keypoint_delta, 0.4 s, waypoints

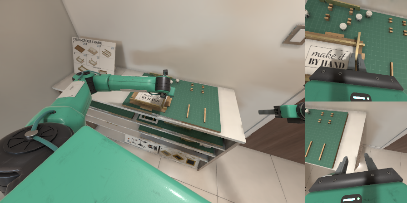R 540 412 308, -2 82 58, 100 0 3, 52. L 88 495 520, 20 80 56, 94 0 -34, 7. Base. Camera 1377, 0 74 67, 100 0 0

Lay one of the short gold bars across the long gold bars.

R500500500 L500504500494500502507500498 B500500500
